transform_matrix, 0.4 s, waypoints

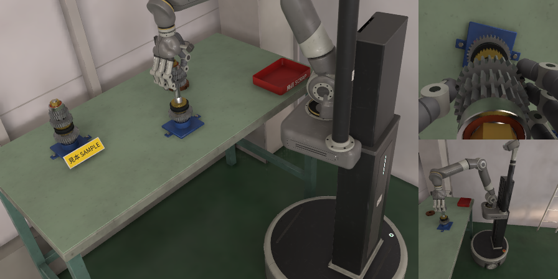R 549 220 213, 0 1 -100, 1 100 1, 73, tips 0 -46 176, 30 40 178, 0 50 178, -30 40 177. Base. Camera -527 1307 1094, 52 -59 -61, -80 -59 -11
matrix: -1.000 0.009 -0.003 0.549 0.009 1.000 0.015 0.220 0.003 0.015 -1.000 0.213; gripper: 0.073; thumb: 0.000 -0.046 0.176; index: 0.030 0.040 0.178; middle: 0.000 0.050 0.178; ring: -0.030 0.040 0.177
base: 0.000 0.000 0.000

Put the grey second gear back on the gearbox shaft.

matrix: -1.000 0.008 -0.001 0.548 0.008 1.000 0.018 0.220 0.001 0.018 -1.000 0.169; gripper: 0.058; thumb: 0.000 -0.010 0.166; index: 0.030 0.023 0.174; middle: 0.000 0.022 0.174; ring: -0.030 0.024 0.174
